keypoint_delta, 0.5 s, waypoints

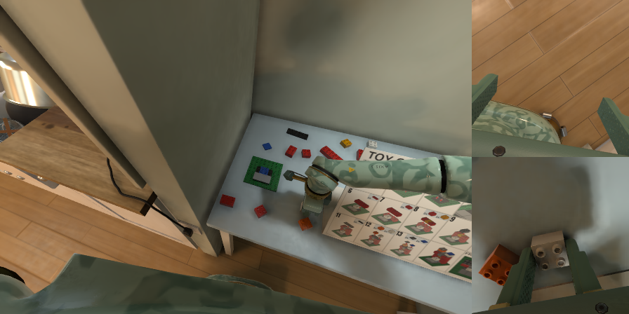R 241 602 230, 9 99 -4, 36 1 93, 34. L -331 848 -146, -33 93 -15, -40 0 92, 110. Base. Camera 1361, 0 81 59, 100 0 0

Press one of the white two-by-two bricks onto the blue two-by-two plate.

R501494500503499510495499489 L500500499 B500500500
